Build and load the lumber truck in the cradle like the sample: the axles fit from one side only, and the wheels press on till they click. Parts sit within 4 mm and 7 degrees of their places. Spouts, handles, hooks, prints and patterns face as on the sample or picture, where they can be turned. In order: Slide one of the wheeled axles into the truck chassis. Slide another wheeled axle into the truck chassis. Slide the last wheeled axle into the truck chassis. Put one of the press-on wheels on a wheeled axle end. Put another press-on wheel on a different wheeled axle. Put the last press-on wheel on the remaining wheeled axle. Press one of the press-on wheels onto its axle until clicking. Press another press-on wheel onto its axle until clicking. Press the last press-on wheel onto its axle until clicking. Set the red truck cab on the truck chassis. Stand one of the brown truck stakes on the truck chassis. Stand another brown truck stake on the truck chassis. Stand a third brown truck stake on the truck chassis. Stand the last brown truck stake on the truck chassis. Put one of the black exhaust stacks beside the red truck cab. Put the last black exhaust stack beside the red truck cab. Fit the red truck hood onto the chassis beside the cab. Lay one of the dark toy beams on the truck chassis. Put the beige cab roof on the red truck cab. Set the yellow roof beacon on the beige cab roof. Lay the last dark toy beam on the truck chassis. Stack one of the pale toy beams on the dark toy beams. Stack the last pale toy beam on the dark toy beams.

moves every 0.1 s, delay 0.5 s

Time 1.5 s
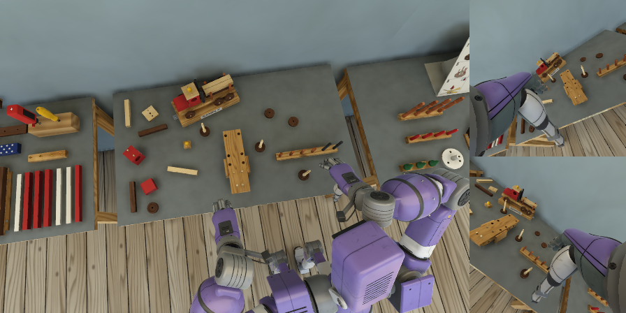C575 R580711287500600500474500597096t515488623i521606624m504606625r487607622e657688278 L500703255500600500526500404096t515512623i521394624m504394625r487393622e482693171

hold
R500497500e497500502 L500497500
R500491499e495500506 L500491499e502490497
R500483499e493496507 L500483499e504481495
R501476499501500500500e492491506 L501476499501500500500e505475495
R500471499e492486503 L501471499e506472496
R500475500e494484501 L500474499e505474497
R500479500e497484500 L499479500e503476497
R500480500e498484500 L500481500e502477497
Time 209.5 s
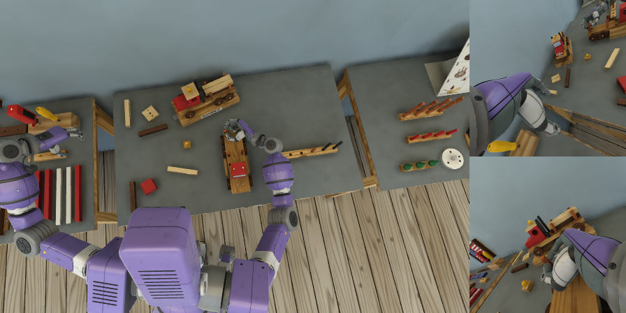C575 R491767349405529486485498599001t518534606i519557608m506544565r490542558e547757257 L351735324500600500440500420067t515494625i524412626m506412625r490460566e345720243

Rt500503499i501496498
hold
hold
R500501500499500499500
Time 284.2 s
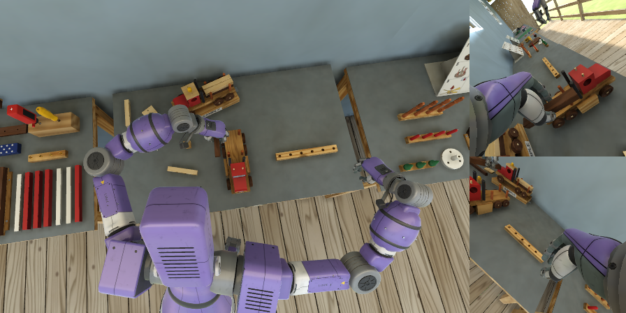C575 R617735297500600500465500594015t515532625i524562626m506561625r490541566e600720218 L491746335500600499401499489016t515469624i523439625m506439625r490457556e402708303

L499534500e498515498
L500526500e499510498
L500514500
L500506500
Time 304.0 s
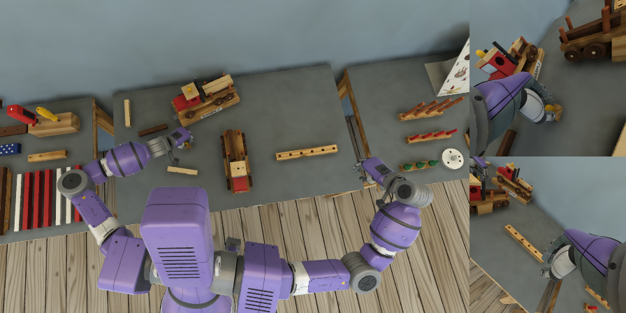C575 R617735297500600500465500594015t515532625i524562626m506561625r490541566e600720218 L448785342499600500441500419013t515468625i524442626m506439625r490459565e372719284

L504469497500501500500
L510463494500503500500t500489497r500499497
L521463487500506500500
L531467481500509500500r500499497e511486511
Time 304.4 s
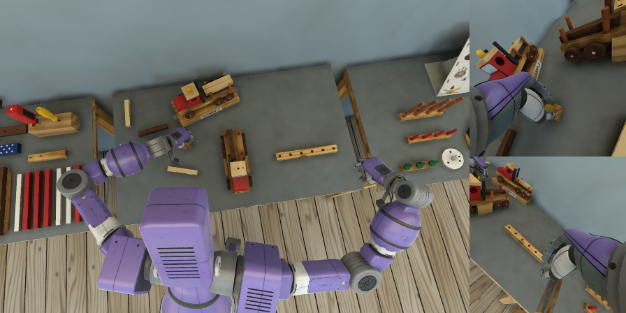C575 R617735297500600500465500594015t515532625i524562626m506561625r490541566e600720218 L448782342499600500442500419010t516465624i523441625m506440625r490459562e371718283

L536469478500510500500e515485514
L538469477500510500500e518485516
L537471477499510500500r500499499
L537472477499510500500
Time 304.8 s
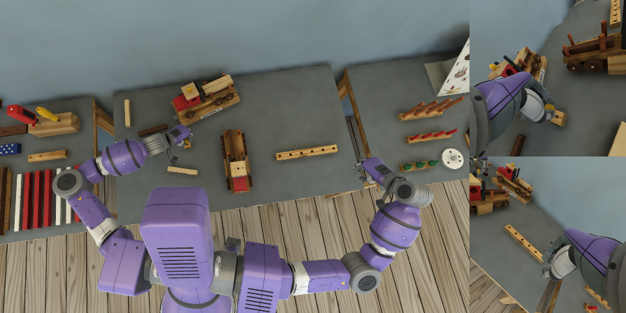C575 R617735297500600500465500594015t515532625i524562626m506561625r490541566e600720218 L454768338500600501437500422010t516465624i523441625m506440625r490458558e371714284

L538474477500510500500
L540477476500510500500
L541479474500511500500e532487517
L542482474500512500500e534486516
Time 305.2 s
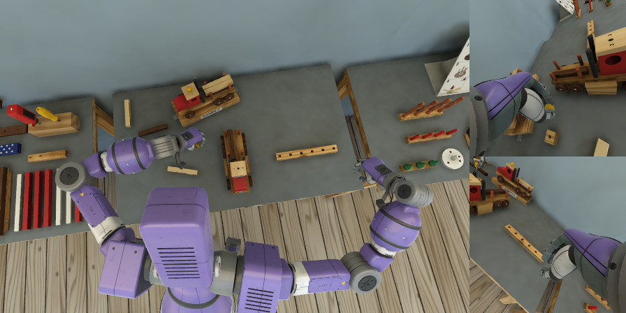C575 R617735297500600500465500594015t515532625i524562626m506561625r490541566e600720218 L468756330499600501427500431010t516465624i523441625m506440625r490458556e378708291

L542484474499512499500e535487514
L542487474499511499500
L537495477500510499500
L531506480500508500500
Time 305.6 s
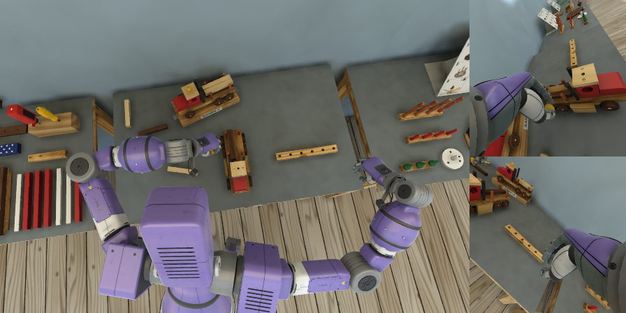C575 R617735297500600500465500594015t515532625i524562626m506561625r490541566e600720218 L485746320499600501418500443010t516465624i523441625m506440625r490457556e390703298

L518513489500505500500
L507516496
L500512500
hold
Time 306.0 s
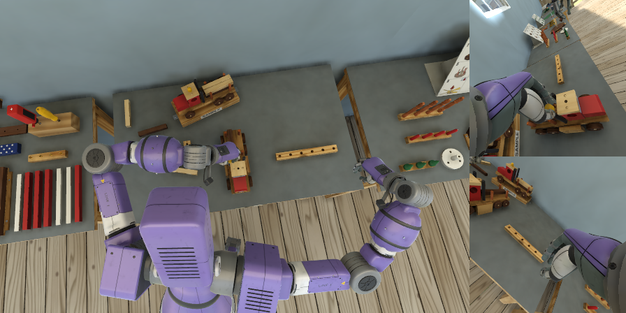C575 R617735297500600500465500594015t515532625i524562626m506561625r490541566e600719217 L503742308499600500409500459010t516465624i523441625m506440625r490457556e405699304

hold
hold
hold
hold
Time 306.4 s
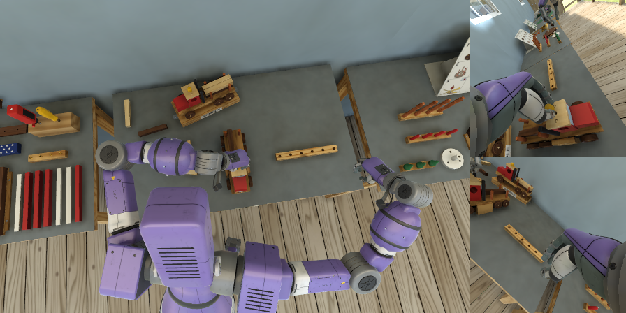C575 R617735297500600500465500594015t515532625i524562626m506561625r490541566e600720218 L507747306499600500408499461010t516465624i523441625m506440625r490457556e409702305

Lt500490497i500504499m499507497
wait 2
L500501500501500500500
L500503500503500499500
L499505499503500499500t500489497
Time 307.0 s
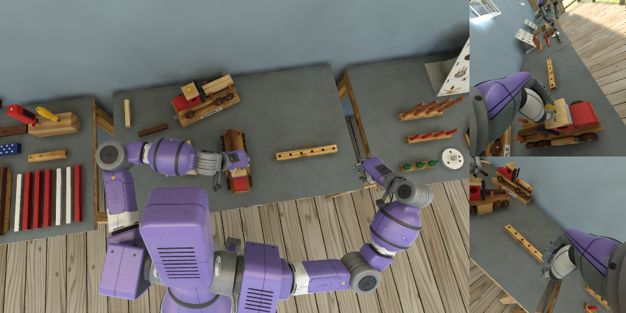C575 R617735297500600500465500594015t515532625i524562626m506561625r490541566e600720218 L506747306499600500408500461010t516465624i523441625m506440625r490457556e409702305

L499506499502500500500m500507497
L500506500501500500500t500488496
L500506500501500500500m500508496
L500506500i499504498
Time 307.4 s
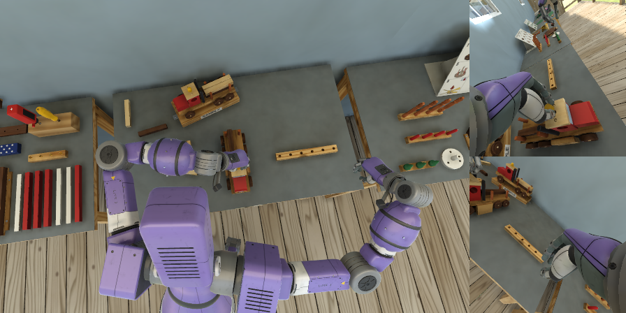C575 R617735297500600500465500594015t515532625i524562626m506561625r490541566e600720218 L506747307500600502408500461009t516465624i524441625m505440625r490457556e409702305

L500505500
L500506500
L500507500t499487496i499504499e500500500
L500506500
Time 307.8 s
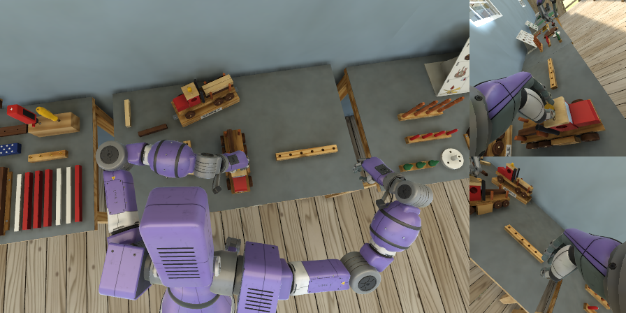C575 R617735297500600500465500594015t515532625i524562626m506561625r490541566e600720218 L506750307500600504408502461009t516465624i524441625m505440625r490457556e409704305

L500504500
hold
L500504501
hold
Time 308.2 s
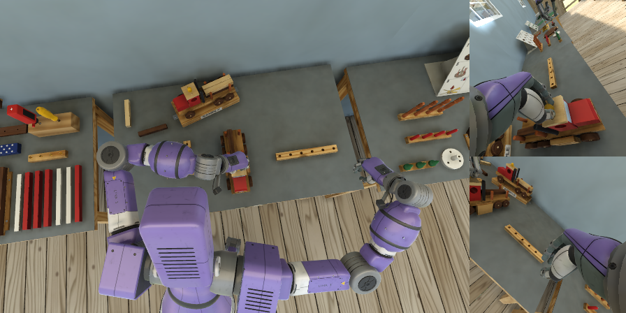C575 R617735297500600500465500594015t515532625i524562626m506561625r490541566e600720217 L506751306500600505408502461009t516465624i524442624m505440625r490457556e409704305

hold
Lt500493498i499502499m500504498
L500503501t500499500i500501500m500501500
Lt500501500i500499500m500499500
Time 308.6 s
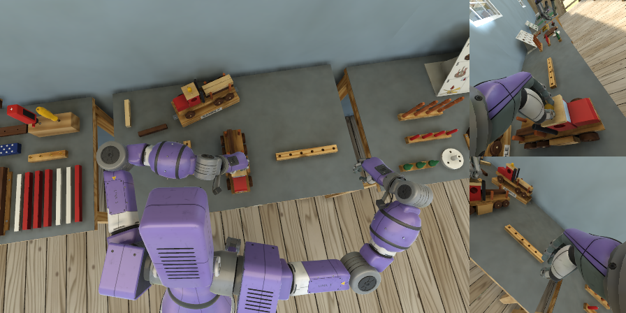C575 R617735297500600500465500594015t515532625i524562626m506561625r490541566e600720218 L506752306500600505408502461009t516465624i524442625m505440625r490457556e409704305

L500500500t500502500i500498500m500499500
L500492500t500503500i500498500m500498500
L499481500t500503500i500497500m500498500
L495472502500498500500t500509500i500491500m500491500r500501504
L487471506500495500500t499511500i500490500m500491500r500502506
L472487513500489499500m501493500r500502507
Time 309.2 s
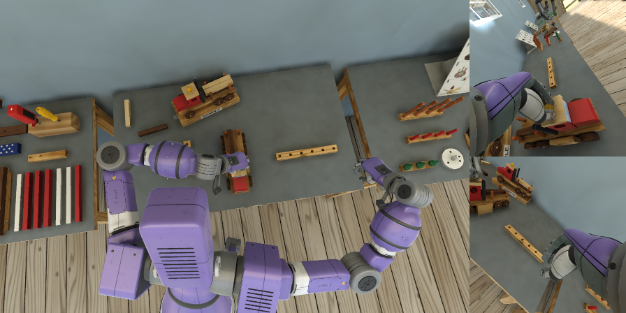C575 R617735297500600500465500594015t515532625i524562626m506561625r490541566e600720218 L506752307500600505408502461011t516465624i524441625m505439625r490457556e409704305

L458506519499484499500r500501505e463504488
L450517522499481500500r500501504e456507484
L448518523499480500500
L451517522500481500500i500499500
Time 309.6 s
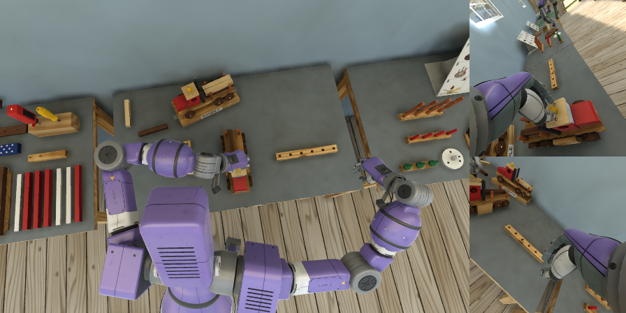C575 R617735297500600500465500594015t515532625i524562626m506561625r490541566e600720217 L505743307500600505409502459024t516472624i524434625m505432625r490458558e407699304

L451519522499481500500
L451517523500481500500
L450517524500480500500
L450518523500480500500e473506477
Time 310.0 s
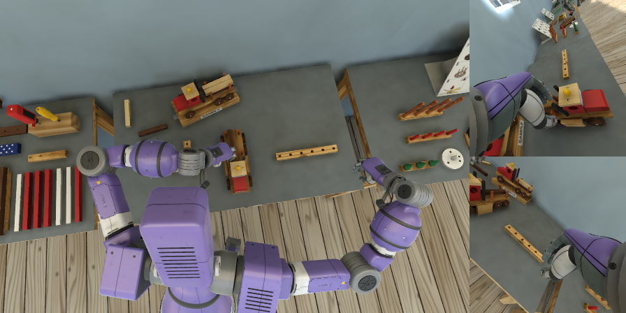C575 R617734297500600500465500594015t515532625i524562626m506561625r490541566e600719217 L484746316500600504423503436035t515479624i524429625m506428625r490460565e390701298

L449519523499481500500
L449518524499481500500
L451517523499481500500
L450518523500480500500
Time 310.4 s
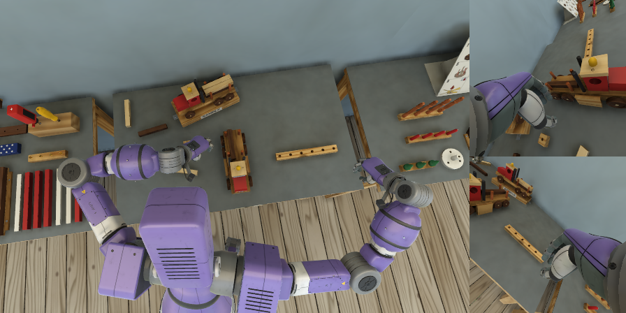C575 R617735297500600500465500594015t515532625i524562626m506561625r490541566e600719217 L466753324500600504441503420036t515479624i524428625m506428625r490460566e375707288

L450518523500480500500
L449518523500481501500e490502486
L450518523500481500500
L450518523500480500500
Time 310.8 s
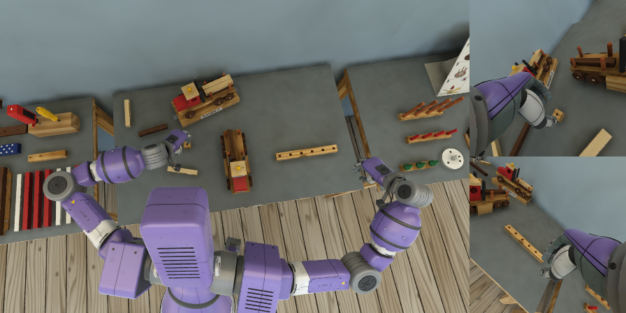C575 R617735297500600500465500594015t515532625i524562626m506561625r490541566e600720217 L442761335500600502469502405036t515479624i524428625m506428625r490460566e366710278

L450518523499480500500
L454517522499482500500
L456516521500483500500
L466512516500487500500
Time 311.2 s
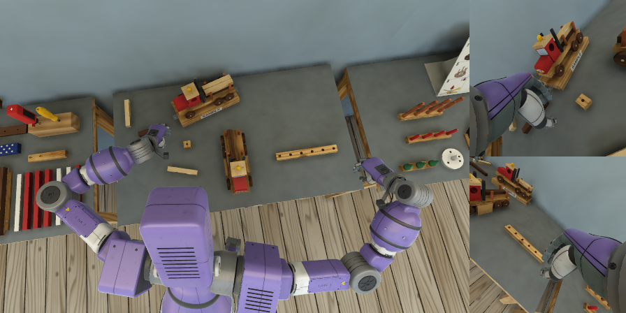C575 R617735297500600500465500594015t515532625i524562626m506561625r490541566e600720218 L421769344500600501496501400036t515479624i524428625m506428625r490460566e361711272

L476509511500491500500
L487505506500495501500
hold
hold
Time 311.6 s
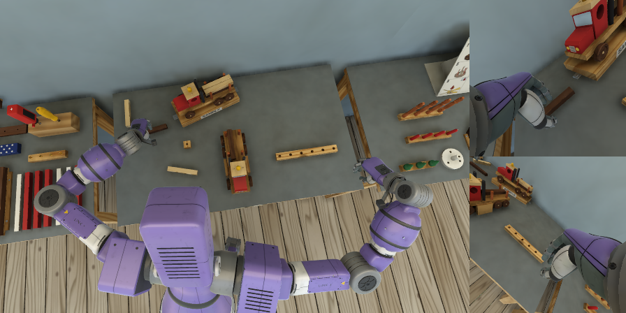C575 R617735297500600500465500594015t515532625i524562626m506561625r490541566e600720217 L401776353500600500523500403036t515479624i524428625m506428625r490460566e360714270

L501500500501500500500
hold
hold
hold
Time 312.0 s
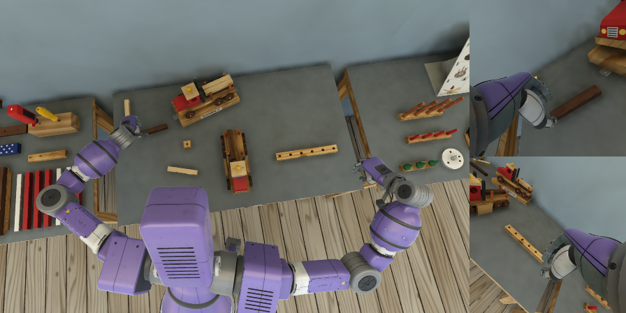C575 R617735297500600500465500594015t515532625i524562626m506561625r490541566e600720217 L394778356500600499532500405036t515479624i524428625m506428625r490460566e361715271

L500508500e501498502
L500516501
L500520501
L501520500
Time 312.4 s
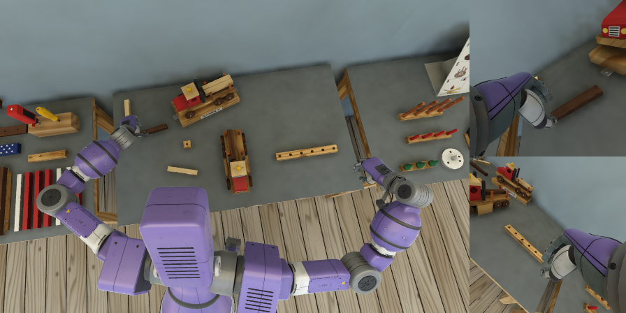C575 R617735297500600500465500594015t515532625i524562626m506561625r490541566e600720218 L395778356500600500532500405036t515479624i524428625m506428625r490460566e361715271

L501518500
L500513500500500499500
L499508500
hold
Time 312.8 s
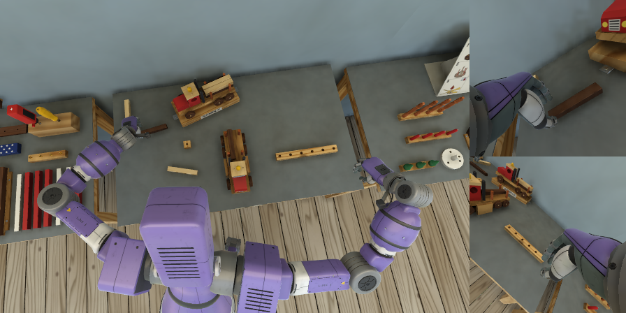C575 R617735297500600500465500594015t515532625i524562626m506561625r490541566e600720218 L395785356500600500532500405036t515479624i524428625m506428625r490460566e362715272

hold
hold
Lt500495500i500504500m500505500
hold
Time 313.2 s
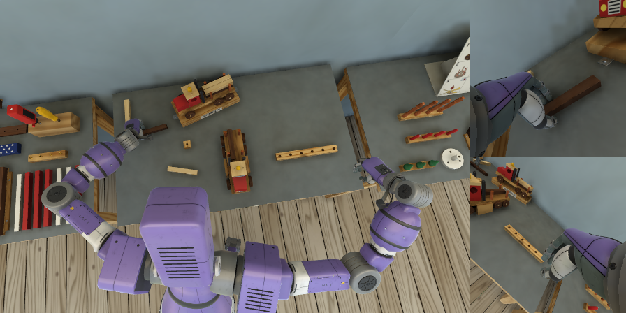C575 R617735297500600500465500594015t515532625i524562626m506561625r490541566e600720218 L395790356500600500532500405036t515479624i524428625m506428625r490460566e362717273

Lt500495500m500505500
Lt500496500i500504500m500505500
Lt500496500m500505500
Lt500496500i500504500m500505500
Lt500496500i499504500m500505500
Lt500501500m500500499
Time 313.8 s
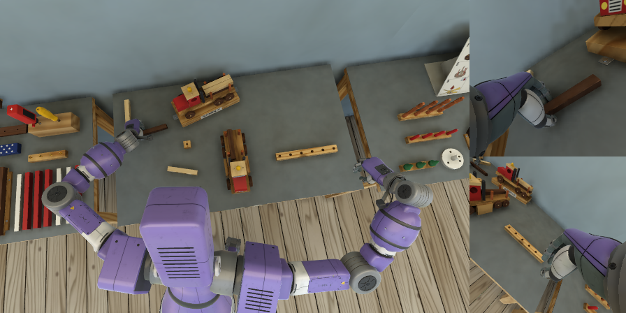C575 R617735297500600500465500594015t515532625i524562626m506561625r490541566e600720218 L395790356501600500532500405027t515474624i524431625m506433625r490460566e362717273

Li500504501
Lm500499500
Lt500497499i500499500
Lt501489497i499502498m500504499r500499499
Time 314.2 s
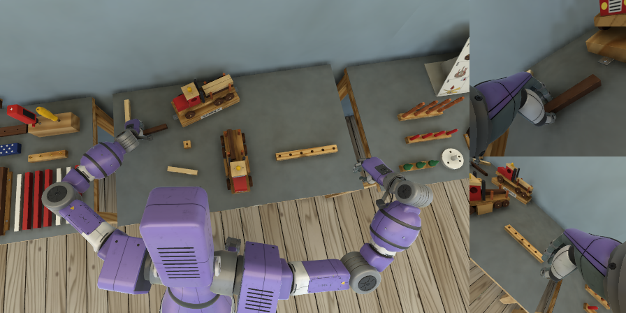C575 R617735297500600500465500594015t515532625i524562626m506561625r490541566e600720218 L395790356501600500532500405020t515471625i524435625m506437626r490460566e362717273

Lt502482495i499506497m499508497r500500497
Lt502480494i498510497m499510496
L500493500i498510497r500500497
L500482500r500500497
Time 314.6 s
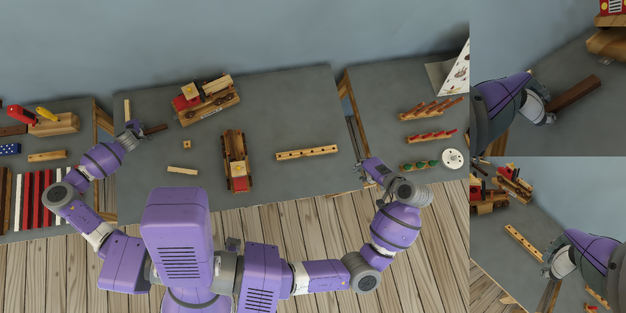C575 R617735297500600500465500594015t515532625i524562626m506561625r490541566e600720218 L395790356501600500532500405020t515473625i524438626m506437625r490460566e362717273

L500468500r500500497
L500457500r500500497
L501450500
L500447500t501482494r500499497e496484495
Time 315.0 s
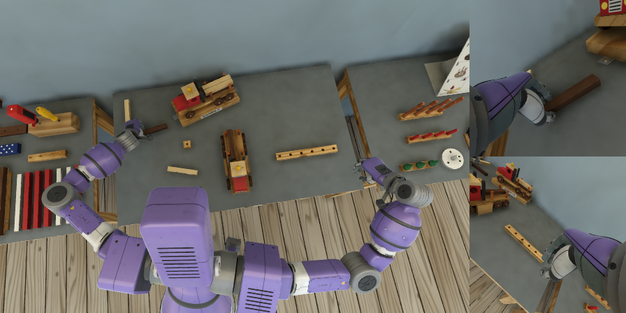C575 R617735297500600500465500594015t515532625i524562626m506561625r490541566e600720218 L395789356501600500532500405016t515469624i523438625m506438625r490460563e362717272

L500447500e499483499
L500450500
L500460500i499510496r500499499
L500469500
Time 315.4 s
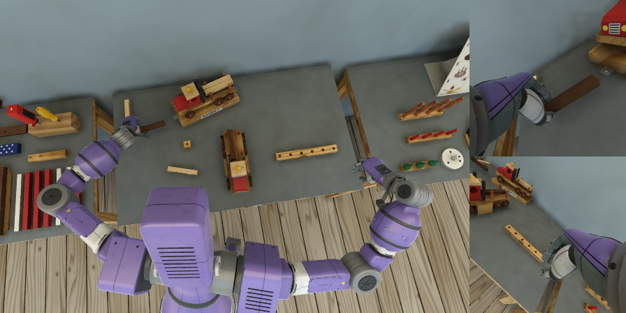C575 R617735297500600500465500594015t515532625i524562626m506561625r490541566e600720218 L395775356501600500532500405016t515469624i523438625m506438625r490460559e360713270

L500481500
Li499510497r500499499
hold
hold
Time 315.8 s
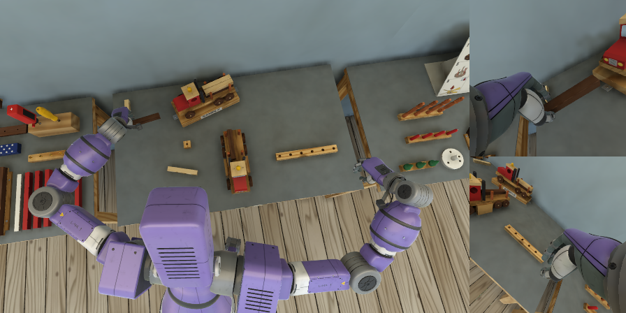C575 R617735297500600500465500594015t515532625i524562626m506561625r490541566e600719217 L395752356501600500532500405016t515469624i523438625m506438625r490459557e360707269

hold
L500500500
hold
hold
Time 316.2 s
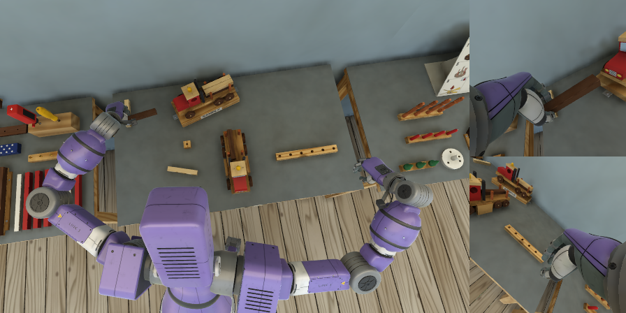C575 R617735297500600500465500594015t515532625i524562626m506561625r490541566e600720217 L395747356501600500532500405016t515469624i523438625m506438625r490458556e360706270

B504500500
B516500500
B532499500
B546499499
B554499499
B554499499
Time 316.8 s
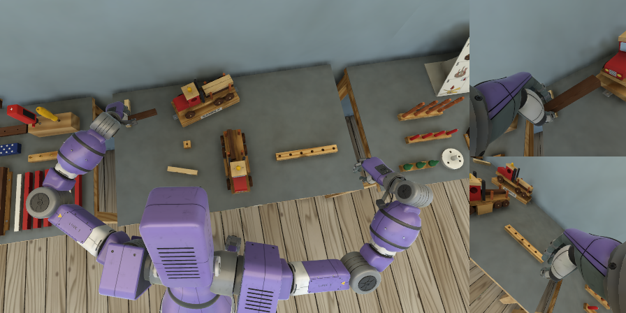C575 R617735298500600500465500594015t515532625i524562626m506561625r490541566e600719218 L395747356501600500532500405016t515469624i523438625m506438625r490457555e360706270

B547499500
B533500500
B516500500
hold
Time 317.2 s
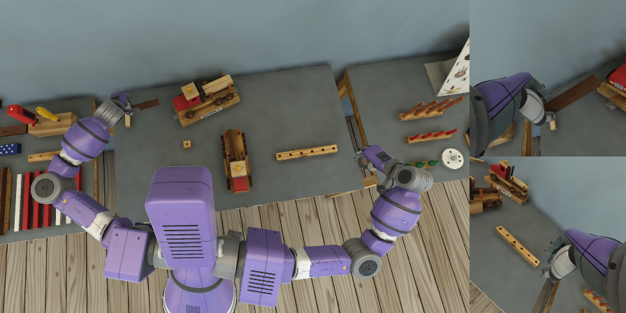C575 R620735317500600500465500594015t515532625i524562626m506561625r490541566e603720234 L398747376500600500532500405016t515469624i524438625m506438625r490457555e363706287

hold
hold
hold
hold
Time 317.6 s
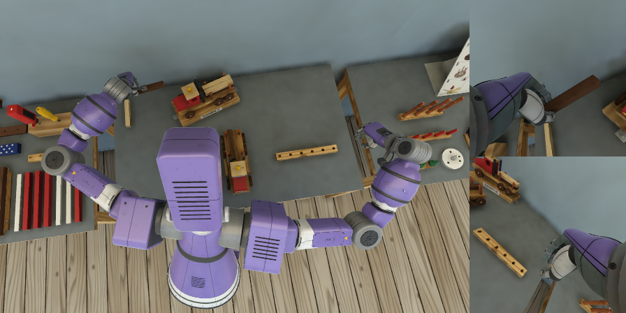C575 R622735330500600499465501594015t515532625i524562626m506561625r490541566e605719249 L400748389500600500532499405016t515469624i524438625m506438625r490457555e365706302

hold
hold
hold
hold
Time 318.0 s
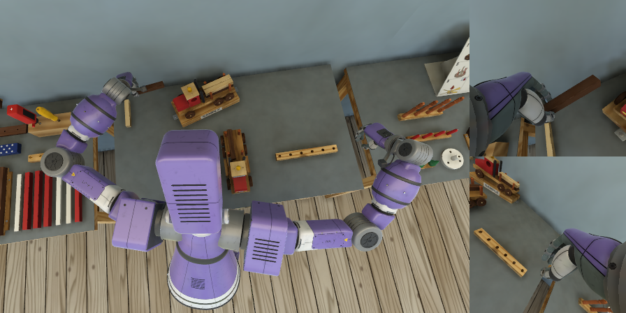C575 R622735328500600500465500594015t515532625i524562626m506561625r490541566e605719248 L400747387501600500532500405016t515469624i524438625m506438625r490457555e365706301

hold
hold
L513493496500507500500
L528486492500514500500
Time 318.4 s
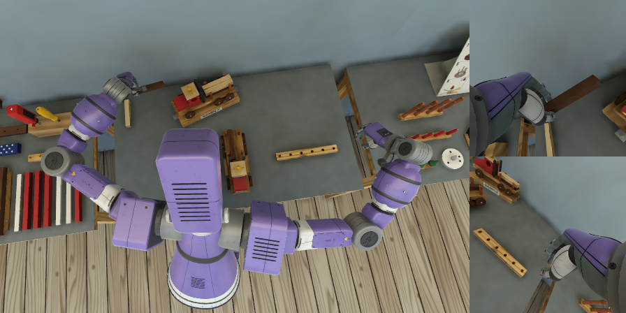C575 R622735328500600500465500594015t515532625i524562626m506561625r490541566e605719249 L400747388501600500532500405016t515469624i524438625m506438625r490457555e365706301

L540479489500520500500
L546476487500523500500
L549475486500524500500
L549476485500524500500t501483495i498511496e508490511
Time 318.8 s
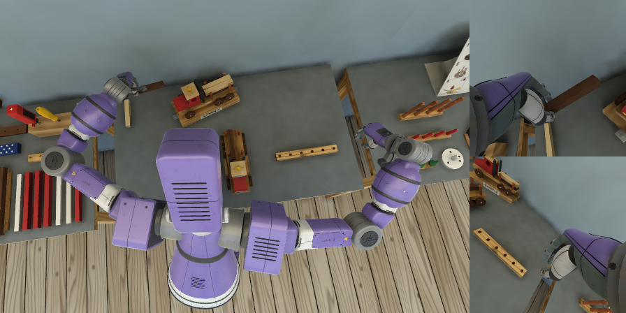C575 R622735329500600500465500594015t515532625i524562626m506561625r490541566e605720249 L402746387501600500528500404016t515469624i524438625m506438625r490457555e365706301

L550475485500525500500e510487513
L550476486500525499500
L552481485500526499500
L551488485500526500500
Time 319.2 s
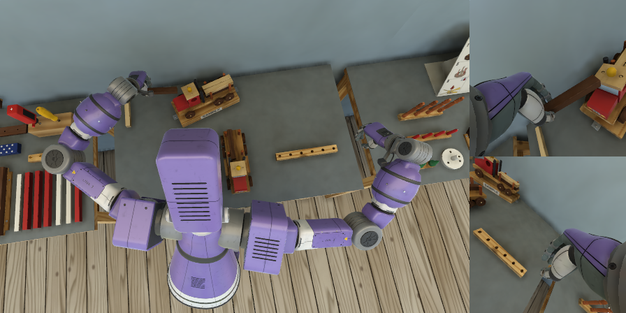C575 R622735329500600500465500594015t515532625i524562626m506561625r490541566e605719249 L420737382500600500498500400016t515469624i524438625m506438625r490457555e367704305

L552499485499526500500
L553507485499526499500
L551516485500526499500e522504520
L548522486500525500500e522507519
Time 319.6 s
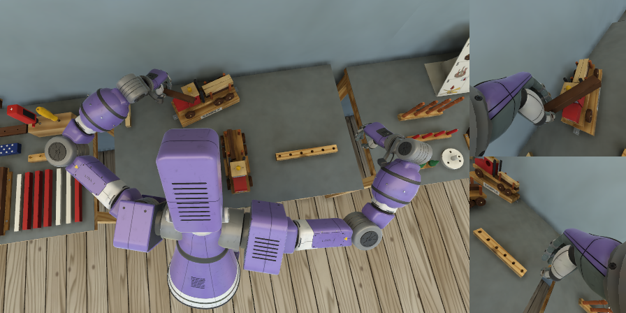C575 R622735329500600500465500594015t515532625i524562626m506561625r490541566e605720249 L442728376500600501462501408016t514469624i523439625m506438625r490457555e373699311

L548527486500524500500e525510520
L548529486500523499500e527514520
L548529486500524499500e531513520
L547528486500524500500
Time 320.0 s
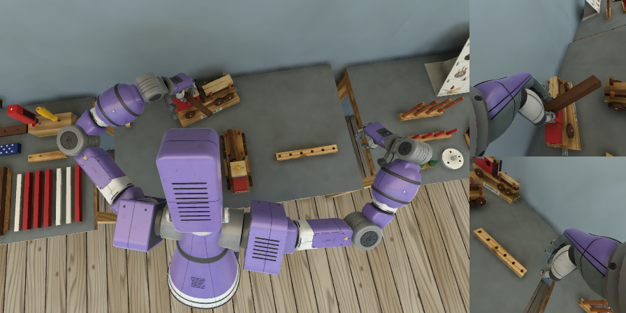C575 R622735329500600500465500594015t515532625i524562626m506561625r490541566e605720249 L463730370500600500430500428016t514469624i523439625m506438625r490457555e381700320

L545529487500522500500
L539531489500519499500
L527534493500514499500
L515536496500507499500
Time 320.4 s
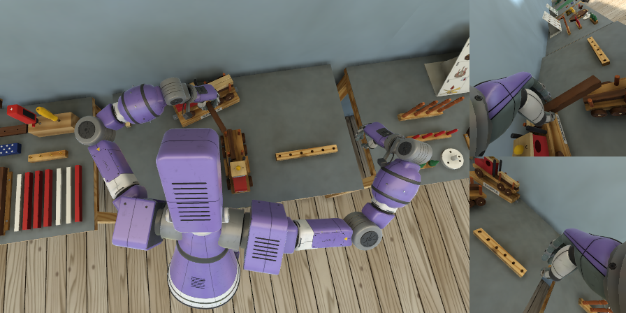C575 R622735329500600500465500594015t515532625i524562626m506561625r490541566e605720249 L483741365500600500410500457016t514469624i523439625m506438625r490457555e393704328

L504532498500502500500
L501525499e500511499
L500513500e498503499
L500505500
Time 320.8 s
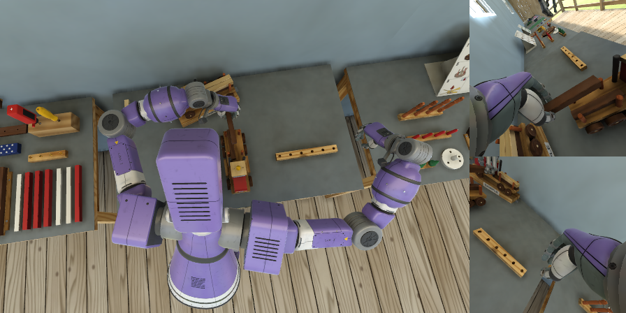C575 R622735329500600500465500594015t515532625i524562626m506561625r490541566e605719249 L500755360500600500401500484016t514469624i523439625m506438625r490457555e406712334

hold
hold
hold
hold
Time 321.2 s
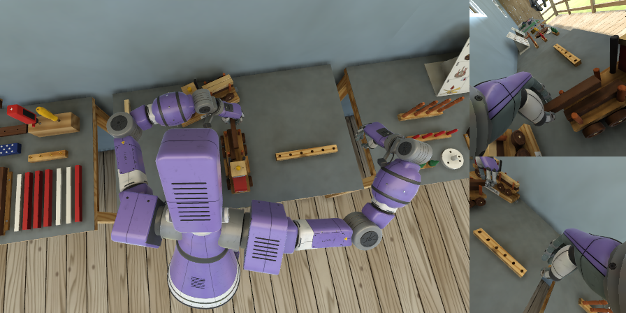C575 R622735329500600500465500594015t515532625i524562626m506561625r490541566e605720249 L501765360500600500401500485016t514469624i523439625m506438625r490457555e407717334

hold
L501501500
L502502500498500500500
L503504499497500501500
L503504499
L502505500
L500505500499500500500
L500505500
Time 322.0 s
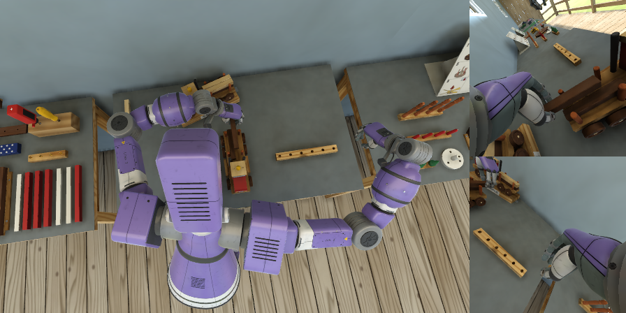C575 R622735329500600500465500594015t515532625i524562626m506561625r490541566e605719249 L501766360500600499401500485016t514469624i523439625m506438625r490457555e407717334

L500505500
L500506500
L500506500
L500505500
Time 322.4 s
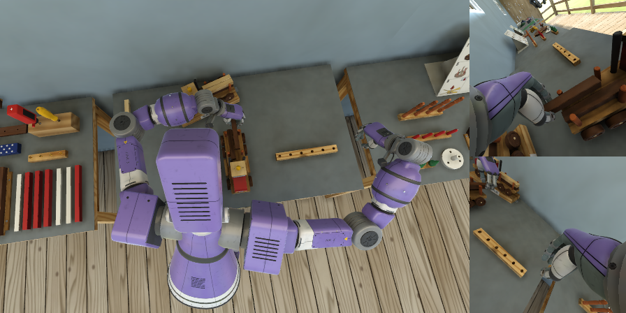C575 R622735329500600500465500594015t515532625i524562626m506561625r490541566e605719249 L502768359499600497401498485016t514469624i523439625m506438625r490457555e409718335

L500505500
L500506500
L500506500
L500504500
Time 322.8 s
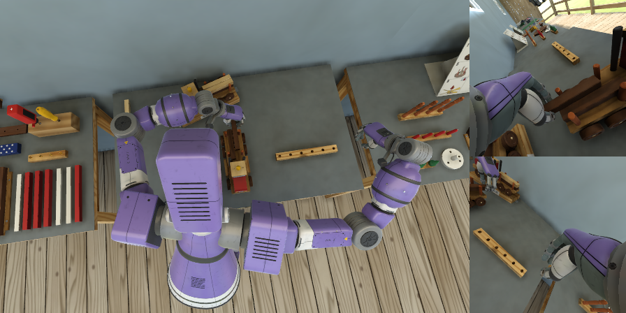C575 R622735329500600500465500594015t515532625i524562626m506561625r490541566e605719249 L502770359499600497401498485016t514469624i523439625m506438625r490457555e409720335

hold
hold
hold
hold
